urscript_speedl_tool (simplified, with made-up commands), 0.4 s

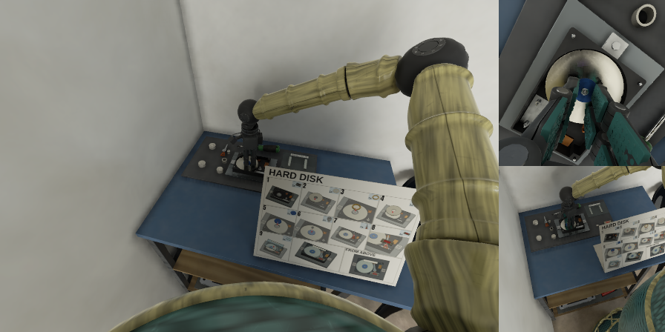R 1 642 662, 0 100 0, -5 0 100, 19. Base. Head -8 46. Camera 700, 0 72 70, 100 0 0

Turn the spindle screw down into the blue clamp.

speedl(in_tool([0.007, 0.022, 0.003, 0.00, 0.01, -1.91]), a=5)
rq_move(213)
set_base([0.000, 0.000, 0.000])
set_head([0.00, 0.00])
